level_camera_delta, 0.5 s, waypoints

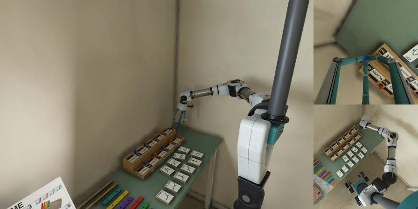R 183 715 1460, -12 98 17, -37 12 -92, 11, tips 0 -13 199, 11 6 199, -9 6 199. Base. Camera 847, 0 35 94, 100 0 0

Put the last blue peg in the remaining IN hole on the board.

R415499501498465499489t500510497i487492495m513493495 B500500500
